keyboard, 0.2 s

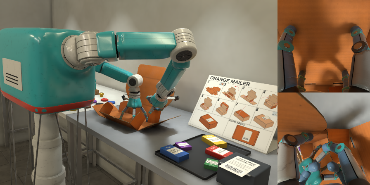R 101 356 1264, -14 66 74, -59 55 -59, 42, tips 0 -36 123, 5 0 121, 0 19 91, -19 0 91. L -9 436 1288, 0 100 1, 0 -1 100, 126, tips 0 72 124, 73 0 123, 0 -73 123, -73 0 123. Base. Camera 448, 1 21 98, 100 -4 0

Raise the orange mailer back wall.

R> a9 f5 s9 i2 l2 x1 index 3 0 1 L> x9 index -1 0 1
